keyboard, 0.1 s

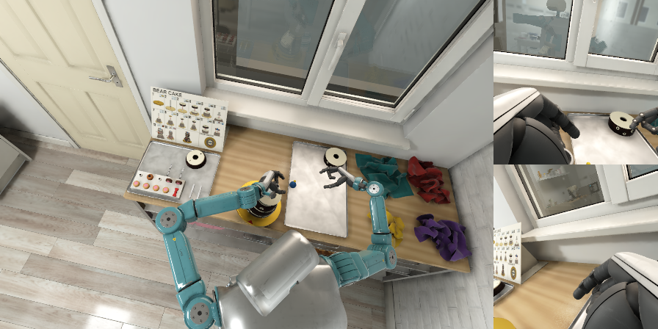R 449 1075 539, -87 49 -10, -11 1 99, 42, tips 15 8 125, 15 85 126, 6 44 74. L 223 985 462, 78 63 2, -1 3 -100, 31, tips 15 -15 124, 15 -79 125, 6 -43 74. Base. Camera 1263, 6 87 49, 100 -7 0

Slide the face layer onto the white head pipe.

B -1 -4 0.3
